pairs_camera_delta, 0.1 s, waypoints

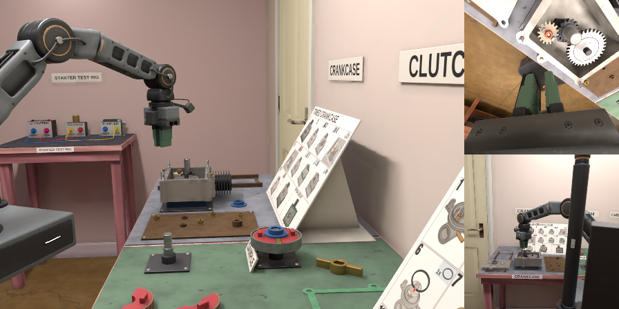R -202 -36 1287, 2 98 18, 79 9 -60, 13. Base. Camera 354, -2 -98 -17

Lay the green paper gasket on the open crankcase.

position x=+0 y=+1 z=+0 rotation rx=+0.0 ry=+0.0 rz=-0.2 | base forward=+0 left=+0 turn_left=+2.7
